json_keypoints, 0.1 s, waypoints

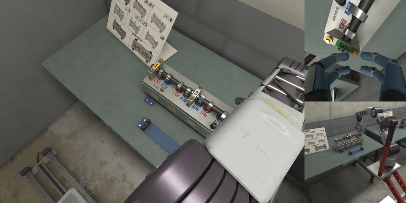R 943 -136 1065, 11 -16 -98, 84 55 0, 23, tips 18 -20 131, 18 19 131, -18 20 131, -18 -19 131. Base. Camera 558 0 1639, 31 29 -91, 65 -76 -1
{"arm": {"points": [930.0, -116.1, 1182.4, 925.0, -147.5, 1064.7, 961.1, -123.7, 1064.7], "thumb": [18.3, -19.7, 130.8], "index": [18.4, 19.5, 130.7], "middle": [-18.4, 19.6, 130.6], "ring": [-18.4, -19.4, 130.5]}, "base": [0.0, 0.0, 0.000]}

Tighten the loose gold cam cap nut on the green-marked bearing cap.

{"arm": {"points": [927.3, -118.5, 1179.4, 948.6, -138.0, 1061.8, 952.9, -104.6, 1061.8], "thumb": [18.3, -14.5, 130.8], "index": [18.4, 14.3, 130.7], "middle": [-18.4, 14.5, 130.6], "ring": [-18.4, -14.3, 130.5]}, "base": [0.0, 0.7, 0.000]}
